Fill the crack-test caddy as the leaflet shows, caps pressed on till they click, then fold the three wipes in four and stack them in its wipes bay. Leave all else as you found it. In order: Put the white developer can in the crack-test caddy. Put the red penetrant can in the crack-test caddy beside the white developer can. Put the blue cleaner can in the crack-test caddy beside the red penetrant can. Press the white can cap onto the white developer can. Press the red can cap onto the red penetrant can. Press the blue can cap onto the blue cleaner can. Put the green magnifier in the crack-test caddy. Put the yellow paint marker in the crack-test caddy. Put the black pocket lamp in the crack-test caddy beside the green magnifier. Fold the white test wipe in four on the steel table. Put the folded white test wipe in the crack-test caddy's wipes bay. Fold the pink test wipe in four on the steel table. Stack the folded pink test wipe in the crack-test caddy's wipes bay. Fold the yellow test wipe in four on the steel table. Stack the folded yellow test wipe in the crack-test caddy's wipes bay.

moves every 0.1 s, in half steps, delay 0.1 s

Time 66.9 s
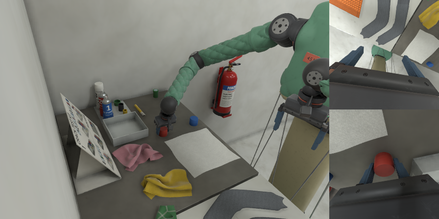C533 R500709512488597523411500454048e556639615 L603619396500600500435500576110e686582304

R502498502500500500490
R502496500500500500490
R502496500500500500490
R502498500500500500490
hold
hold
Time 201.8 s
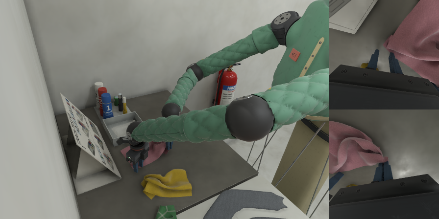C533 R508703473500600500586500551003e552649591 L473709443500600500551500586029e556584375

L502498502
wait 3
L502498500
hold
L502498502
hold
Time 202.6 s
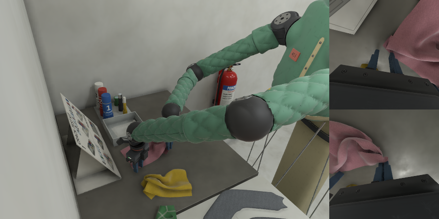C533 R508703473500600500586500551003e552649591 L473710443500600500551500586029e556584376

hold
hold
hold
L502498502
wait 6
L502498502
hold
hold
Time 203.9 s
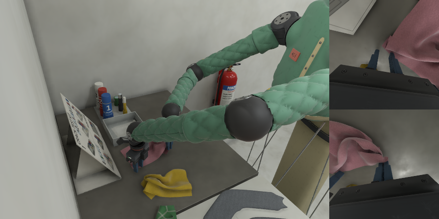C533 R508703473500600500586500551003e552649591 L473710444500600500551500586029e556585376

hold
L500496502
hold
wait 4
L502498502
hold
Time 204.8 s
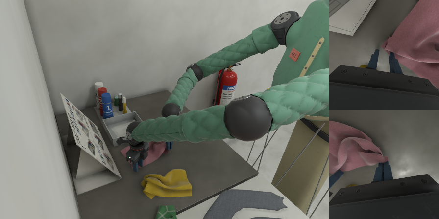C533 R508703473500600500586500551003e552649591 L473710445500600500551500586029e556585377

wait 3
L502496502
hold
hold
L502498500
hold
hold
L502496502
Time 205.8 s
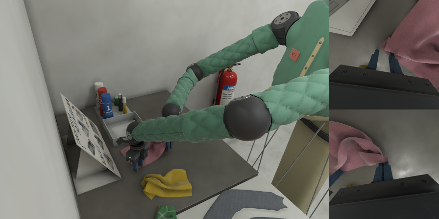C533 R508703473500600500586500551003e552649591 L472710445500600500551500586029e555585377

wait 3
L502498500
hold
L502498502
L502496502
hold
